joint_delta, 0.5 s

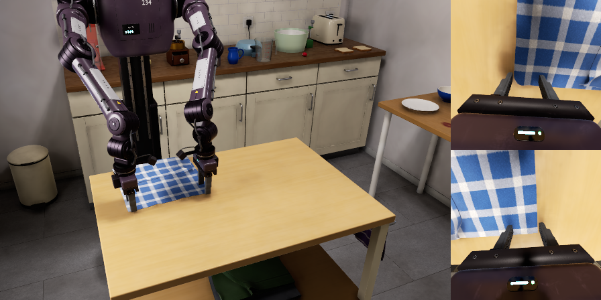R joints 73 7 -127 36 -50 20 40, 590 -164 837, -1 3 -100, 100 3 -1, 55. L joints 71 -2 -126 31 -53 19 46, 583 93 836, -1 -4 -100, -100 -3 1, 55. Torso joints 880. Base. Camera 1693 -272 1597, -82 33 -47, 37 93 0

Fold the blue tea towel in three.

R493493496485503506498500 L496497497493502503499500 B500500500
